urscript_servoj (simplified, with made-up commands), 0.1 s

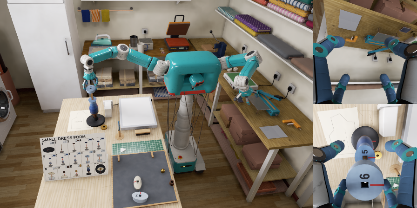R joints 71 127 -93 59 115 -92 -94, 106 -809 316, -6 0 -100, 76 64 -4, 88, tips 0 -50 123, 49 0 123, 0 52 123, -52 0 123. L joints 121 40 -110 74 -66 114 -71, 473 260 376, -23 59 -77, -48 -76 -44, 84, tips 0 48 123, 49 0 123, 0 -49 123, -49 0 123. Torso joints 459. Base. Camera 1627 -629 1257, -78 17 -60, 18 98 4
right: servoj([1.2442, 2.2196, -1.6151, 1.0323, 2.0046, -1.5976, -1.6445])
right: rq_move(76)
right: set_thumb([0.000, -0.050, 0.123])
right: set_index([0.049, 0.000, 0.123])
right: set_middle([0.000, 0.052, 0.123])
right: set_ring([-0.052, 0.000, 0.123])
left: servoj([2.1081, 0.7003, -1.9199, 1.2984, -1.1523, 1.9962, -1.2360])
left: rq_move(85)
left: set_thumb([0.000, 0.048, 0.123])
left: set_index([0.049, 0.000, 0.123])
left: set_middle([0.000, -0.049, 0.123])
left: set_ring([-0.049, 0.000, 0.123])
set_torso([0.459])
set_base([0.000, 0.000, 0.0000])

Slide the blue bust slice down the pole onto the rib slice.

right: servoj([1.2517, 2.2297, -1.6743, 1.0752, 2.0297, -1.5329, -1.6348])
right: rq_move(106)
right: set_middle([0.000, 0.011, 0.114])
right: set_ring([-0.012, 0.000, 0.114])
left: servoj([2.1082, 0.7006, -1.9200, 1.2992, -1.1524, 1.9961, -1.2357])
left: rq_move(84)
left: set_index([0.050, 0.000, 0.123])
left: set_middle([0.000, -0.050, 0.123])
set_base([0.000, 0.000, 0.0001])
